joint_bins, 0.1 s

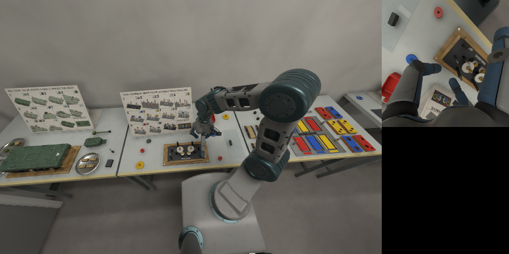R joints 51 -92 9 126 -1 44 -45, 393 70 116, 0 1 -100, 8 100 1, 32, tips 0 -26 157, 123 0 138, 0 25 157, -124 0 139. Torso joints 574. Base. Camera 12 158 755, 58 -4 -82, -7 -100 0

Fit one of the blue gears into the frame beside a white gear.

132 136 131 128 128 124 144 51 128 128 128 128 128 128 128 128 128 128 128 128 128 128 128 128
